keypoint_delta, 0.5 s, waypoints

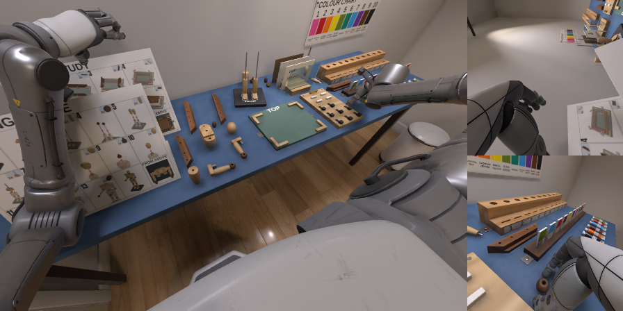R 556 490 707, -24 93 26, 73 0 68, 18, tips 15 26 134, 16 75 136, 7 47 80, -11 43 71. L -352 188 509, -29 53 80, -72 42 -54, 104, tips 9 10 133, 25 -112 135, 7 -113 135, -11 -113 131. Base. Head -27 52. Camera 506, 0 79 61, 100 0 0

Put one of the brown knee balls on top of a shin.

R500500500507501507493501494t501507501i501490500m500500500r500500500 L500500500
